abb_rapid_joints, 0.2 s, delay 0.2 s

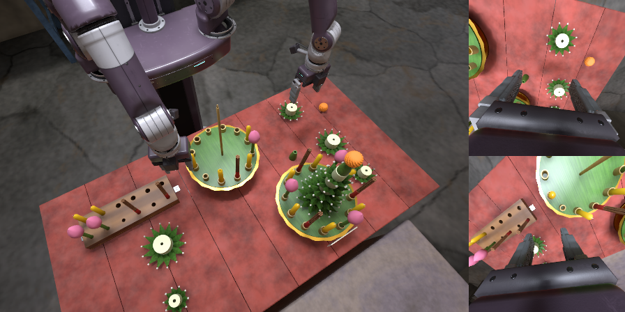R joints -6 26 17 104 3 34 26, 431 -139 1040, -3 3 -100, 38 92 1, 54. L joints 29 28 20 108 0 24 -29, 373 364 1005, 0 0 -100, 0 100 0, 94. Torso joints 817. Base. Camera 766 -149 1662, -40 23 -89, 50 86 0
T_ROB_R: MoveAbsJ [-6.3,26.4,16.8,104.4,3.4,34.0,25.8], vmax, fine, tool0;
T_ROB_R: g_MoveTo 53.9;
T_ROB_L: MoveAbsJ [29.3,27.6,20.3,107.8,0.0,24.3,-29.3], vmax, fine, tool0;
T_ROB_L: g_MoveTo 94.0;
Set_torso [816.9];
Set_base [0.0,0.0,0.0];

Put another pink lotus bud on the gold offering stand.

T_ROB_R: MoveAbsJ [8.5,27.8,18.8,104.6,2.4,31.3,20.6], vmax, fine, tool0;
T_ROB_L: MoveAbsJ [29.3,27.6,20.3,107.9,-0.1,24.2,-29.2], vmax, fine, tool0;
Set_base [0.1,0.1,0.0];
